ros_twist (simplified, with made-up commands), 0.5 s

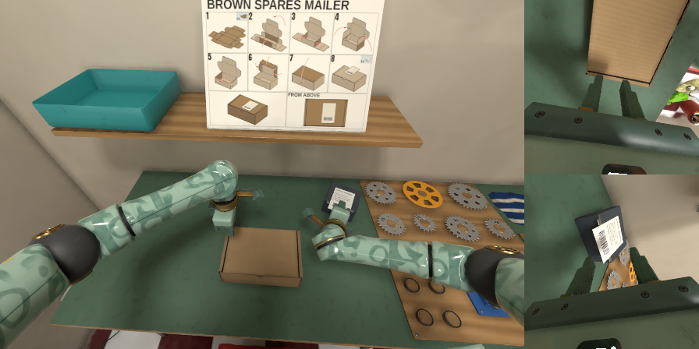R 494 -306 130, 74 -48 -47, 39 -26 88, 55. L 454 45 168, 0 -2 -100, -98 18 -1, 28. Base. Head -6 45. Camera 103 -9 736, 70 -7 -71, -11 -99 0

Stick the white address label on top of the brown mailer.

right_twist: {linear: {x: 0.062, y: -0.050, z: -0.072}, angular: {x: 0.00, y: 0.00, z: 0.00}}
right_gripper: {position: 0.055}
left_twist: {linear: {x: 0.000, y: 0.000, z: 0.000}, angular: {x: 0.00, y: 0.00, z: 0.00}}
left_gripper: {position: 0.028}
cmd_vel: {linear: {x: 0.000, y: 0.000}, angular: {z: 0.000}}
head: {pan: 0.00, tilt: 0.00}
